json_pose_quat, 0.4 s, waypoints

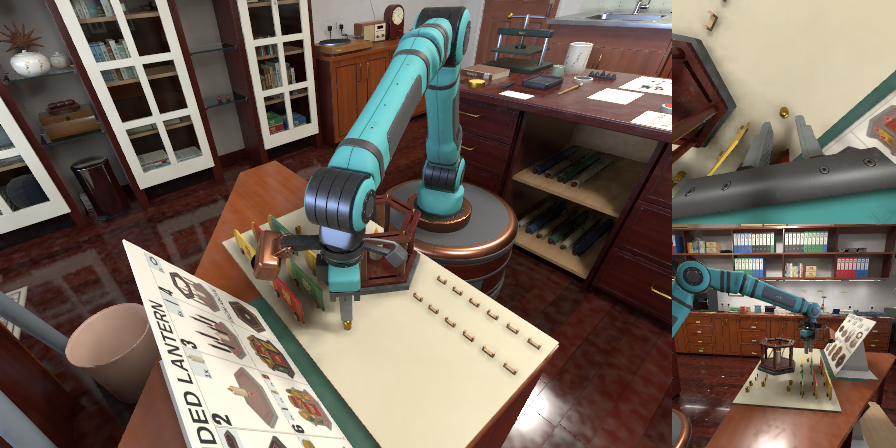R 895 204 73, -1 0 -100, 76 65 -1, 32. Base. Camera 1198 474 546, -59 -55 -58, -65 76 -5
{"arm": {"position": [0.895, 0.204, 0.073], "rotation": [0.002, -0.420, -0.908, 0.002], "gripper": 0.032}, "base": [0.000, 0.000, 0.000]}

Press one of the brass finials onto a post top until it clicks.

{"arm": {"position": [0.895, 0.204, 0.061], "rotation": [-0.001, -0.415, -0.910, 0.000]}}
